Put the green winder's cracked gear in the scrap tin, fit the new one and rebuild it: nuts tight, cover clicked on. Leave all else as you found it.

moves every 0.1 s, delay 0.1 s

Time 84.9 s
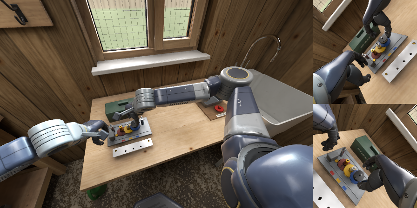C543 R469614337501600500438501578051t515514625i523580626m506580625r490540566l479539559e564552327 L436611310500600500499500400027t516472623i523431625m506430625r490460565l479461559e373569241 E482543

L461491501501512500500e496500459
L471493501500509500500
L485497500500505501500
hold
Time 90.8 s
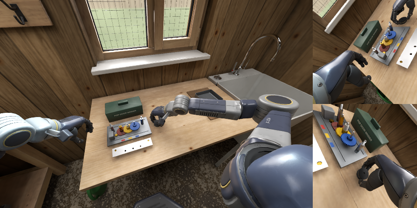C543 R501632347499600500423500564042t515519624i524576626m506576625r490542558l479541552e596567309 L420607311500600500482500402035t515478624i524428625m506428625r490460566l478461559e370569222 E482543

R500471499t500496500i500504500l500499505
R499462499t500501500i500498500e500475500 Le500500500
R496459498t500508501i500495501m500495500r500499504l500500503e497472502
R485462495500502500500t500513500i500488500
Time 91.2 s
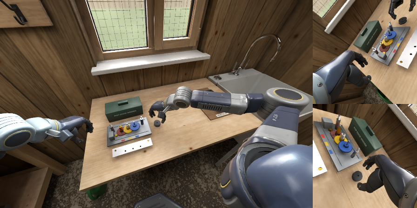C543 R500620347499600500424499564054t515512624i524582625m506579625r490541563l479539557e596561309 L420608311500600500482500402035t515478624i524428625m506428625r490460566l478461559e370569222 E482543

R472468491500505500500i500488500m500495500
R462479488500507500500t500504500i500495500m500495500
R456491486500508500500t500503500i500496500m500495500e456487527
R454497486500509500500t501502499m500497499e450488526
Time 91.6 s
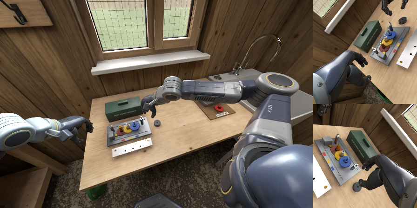C543 R486608343499600500429500570034t515522624i524572625m506572626r490540566l479539559e587551316 L420607311500600500482500402035t515478624i524428625m506428625r490460566l478461559e370569222 E482543

R457500486500509500500t500502500m500498500
R469509489500506500500t500504499i500498499m500497499
R483516494500503500500t500500501i500499500m500499500
R493511497i500501500
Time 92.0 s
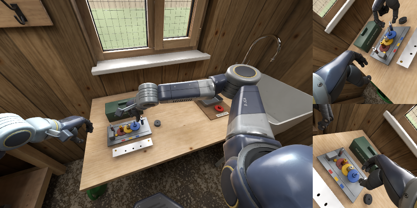C543 R470610338500600500437500578028t515526624i524569625m506569625r490540566l479539559e567549326 L421607311500600500482500402035t515478624i524428625m506428625r490460566l478461559e371569222 E482543

Ri500501501
Rt500499500
hold
R501500499
hold
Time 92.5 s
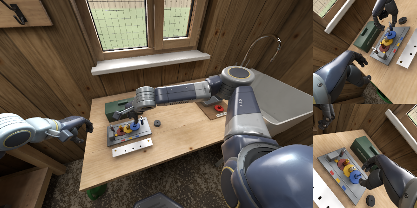C543 R469612337500600500437500578030t515524625i524570626m506569625r490540566l479539559e564551327 L421607311500600500482500402035t515478624i524428625m506428625r490460566l478461559e370569222 E482543

hold
hold
R501513499
R500526499e495513502
R500527499e495511502
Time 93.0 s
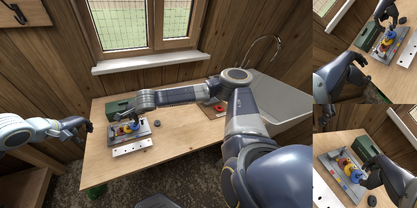C543 R469616337500600500437500578030t515524625i524569626m506569625r490540566l479539559e564553327 L421607311500600500482500402035t515478624i524428625m506428625r490460566l478461559e370569222 E482543

R501520499t500505500i500494500m500497501e498511502
R501510499t500513500i500487500m500489501
R501504499t500512500i500493499m500488500 L501500499500500500500
Rt500505499i500492499m500494499
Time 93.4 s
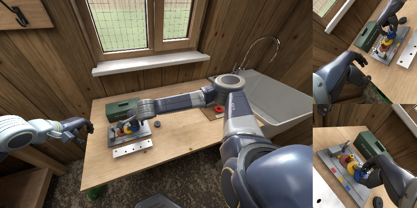C543 R469625338500600500437500578017t515531625i524562626m506563626r490540566l479539559e563559328 L421609311500600500482500402035t515478624i524428625m506428625r490460566l478461559e370570221 E482543

Rt501503499m500499499
Rt501509496i499493498m500497498r500501499l500500499
Rt502517494i498491497m500493497r500500497l501500497
R502500499t502519494i498491497m500493497
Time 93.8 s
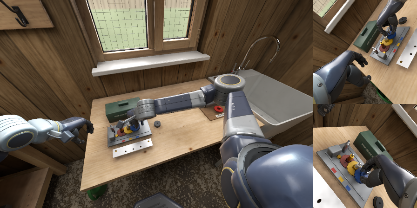C543 R469625338500600500437500578010t515533624i524558625m506558624r490540565l479539559e563559328 L420609311500600500482500402035t515478624i524428625m506428625r490460566l478461559e370570222 E482543

R502488500t502518494r500500497
R502475500r500500497l501500498 L503499501t500496500i500503500m500503500
R501468499i498490496l500500498 L515499507500499500500t500495500i500504500m500504500
R502466500t502516494r500500497l500500498 L528499515500497500500
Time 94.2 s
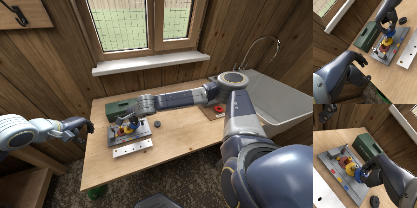C543 R469618337500600500437500578008t515535624i524559626m506558624r491540561l479539556e564556327 L422609312500600500483500402033t515477624i524429625m506429625r490460566l478461559e371570222 E482543

R506467502r500500497l500500498 L537499521500496500500t500499500i500499500m500499500
R513470503500498500500 L542499524500495500500t501494499i500502500m500502500r500500499l500500499e510492557
R528486507500495500500r499501498l500501498e534494486 L544499525500495500500t500499500r499500500l501500500e517491558
R544504511500492500500e548504480 L545498525500495500500t501494499r500500499e522493557
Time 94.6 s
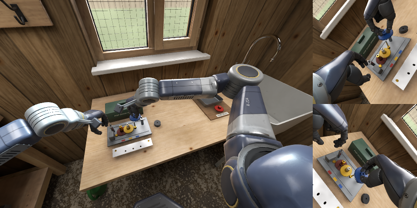C543 R473603339500600500435500576008t515535624i524558625m506558624r491540558l479539553e568548325 L438607321500600500489500401025t515472624i524431625m506432625r490460566l478461559e373565242 E482543

R550513513500491501500e551513476 L545498525500495500500t500502500r500500501l500500501e526493555
R548518512500491501500r500501499l500501499e546519474 L542502523500496500500t500494498i500503499m500503499r500500499l500500499e529496549
R538523510500492500500e536519477 L531509517501497500500t499503501i500500501m500500501r500500501l500500501
R527528507500494500500 L518516509501498500500i500500501
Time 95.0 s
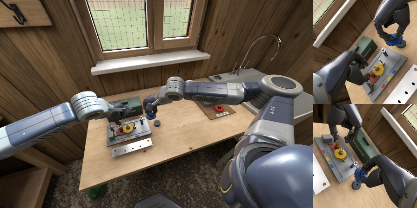C543 R493610344499600500426499567008t515535624i524558625m506558624r490541557l478541552e589552314 L456608332500600499496499400019t515469623i524434625m506435624r490460566l479461559e384562266 E482543

R516531504r500501499l500501499 L506512503l500500501
R508531501
R503524499
R501515499
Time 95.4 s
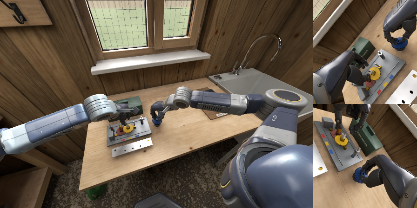C543 R500623346499600500424499564008t515535624i524558625m506558624r490542556l478542551e596561309 L460611334500600500497500400024t515473624i524434626m506433626r490460567l478461560e388564271 E482543

R500507499
hold
hold
L500500499
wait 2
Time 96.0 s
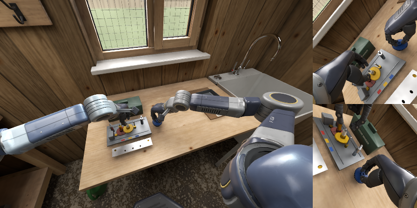C543 R500626347499600500424499565008t514535624i524558625m506558624r490542556l478542551e596564309 L460611334500600500497500400024t515473624i524434626m506433626r490460567l478461560e388564271 E482543

L499499499
hold
hold
hold
Rt503516495m499493497r500501500 L499510500
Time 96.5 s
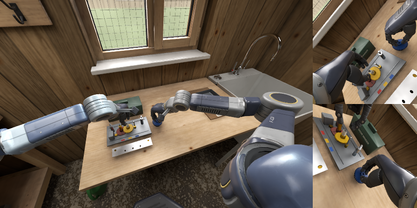C543 R500626347499600500424499565008t514535624i524558625m506558624r490542556l478542551e596564309 L459611334500600500497500400024t515473624i524434626m506433626r490460567l478461560e388564271 E482543

L499520500
L500519499
L500513499t500495500i500506500m500505500e501504500
L500507499t500494500i500507500m500506500
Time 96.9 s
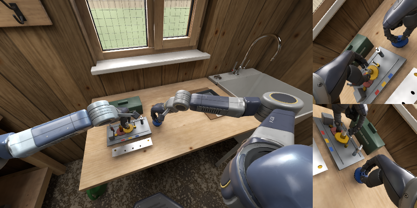C543 R500626347499600500424499565008t515535624i524558625m505557624r490543556l478542551e596564309 L459619334500600500497500400024t515473624i524434626m506433626r490460567l478461560e388568270 E482543

Li500507500m500506500
Lt500495500i500507500m500506500
Lt500495500i500507500m500506500
Lt500495500i500507499m500506499
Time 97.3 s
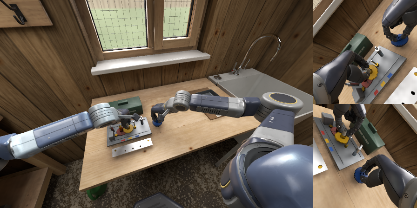C543 R500626347499600500424499565008t515535624i524558625m505557624r490543556l478542551e596565309 L459620334500600500497500400010t515466625i524442626m506441626r490460567l478461560e388569270 E482543

Lt501500500i500502499m500506500
Lt501496499i499505499m500502499
Lt501491497i498506498m500502498r500500498l501500499
Lt501488497i498507498m500502498r500500497l501500497
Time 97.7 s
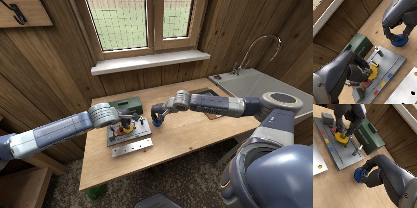C543 R500626347499600500424499565008t515535624i524558625m505557624r490543556l478542551e596565309 L459620334500600500497500400006t515466625i524444627m506446626r490460567l478461560e388569270 E482543

Lt501489497
Rt502511497i499492498m500496498 L499498499r500500497l501500497
Rt501504499i500497499m500499499 L499486499m499504498r500500497l501500497
R500502499t500499500i500501500m500501500 L499473499r500500497
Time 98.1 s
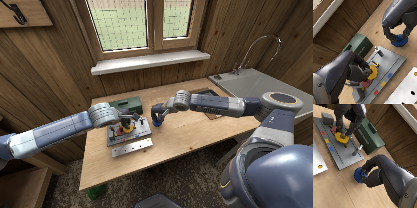C543 R500626347499600500424499565008t515535624i524558625m505557624r490543556l478542551e596565309 L459619334500600500497500400005t514465625i524445626m507445625r490460563l479461557e388569270 E482543

R500501499t500498500i499503500m500502500 L498466499t502489496i498508497r500500497l500500498
Rt500497500i499504500m500503500 L494466497t502488496r500500497l500500498e497480498
Rt500496500i500504500m500504500 L479477488500503500500t501491497i499507497m500503499l500500498e484488480
R500497499t500490500i500510500m500510501r500499502l500498504 L463491479500507500500r500499498l500499498e471501459
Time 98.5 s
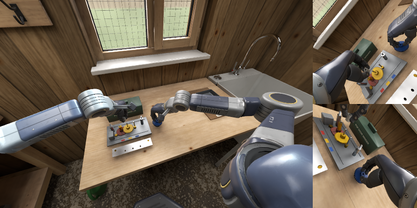C543 R500626347499600500424499565012t514533624i523561625m505559624r490543556l478542551e596564309 L457605333500600500496500400004t514464624i524445626m506445625r490460559l479461554e387562270 E482543

R499484498t501488501i500511500m501509501r500498506l500499503e500487502 L455503475500508500500e470511449
R498469498t501493501i500507500r500499504l501498506e499479501 L454511475500508500500i498506498r500499499e474516445
R496461497t500499500i500501500r500499503l501500503e497477502 L456518476500508500500e480519444
R491461496r500498503l500500503e492478505 L460523478500508500500t502491497r499499499l500499499e486521445
